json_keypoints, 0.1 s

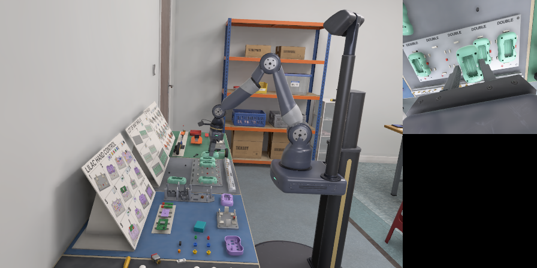R 485 -77 90, 16 2 -99, 8 -100 -1, 46. Base. Camera 542 1524 582, 0 -97 -24, -100 -1 4
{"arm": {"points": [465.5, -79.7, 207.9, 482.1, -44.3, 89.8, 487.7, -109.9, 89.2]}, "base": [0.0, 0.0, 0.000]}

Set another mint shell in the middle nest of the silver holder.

{"arm": {"points": [473.2, -47.5, 185.2, 492.2, -15.2, 67.2, 493.1, -76.3, 66.4]}, "base": [0.0, 0.2, 0.000]}
